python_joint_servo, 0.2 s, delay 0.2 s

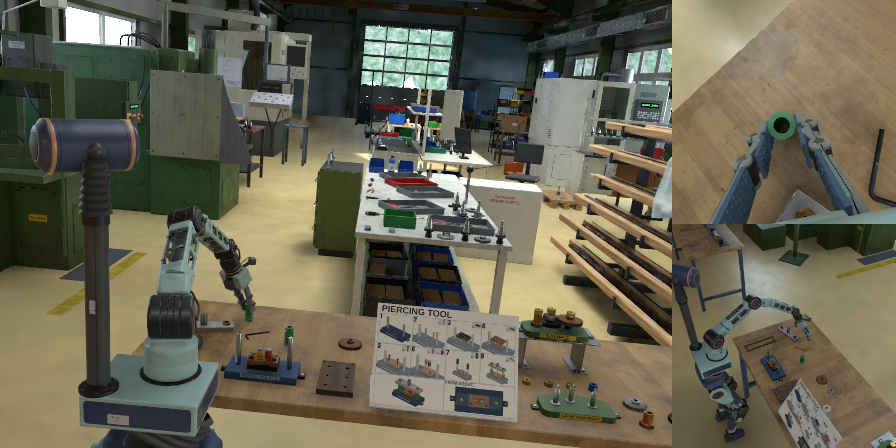R joints -13 60 -22 66 5 32 33, 774 -57 61, 40 -25 -88, -52 -85 0, 29. Torso joints 399. Base. Camera -1326 -420 906, 97 3 -23, 5 -100 8
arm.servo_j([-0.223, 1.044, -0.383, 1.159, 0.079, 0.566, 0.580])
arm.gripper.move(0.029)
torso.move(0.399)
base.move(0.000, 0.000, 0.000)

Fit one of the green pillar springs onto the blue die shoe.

arm.servo_j([-0.269, 0.932, -0.442, 1.204, 0.084, 0.692, 0.671])
arm.gripper.move(0.020)
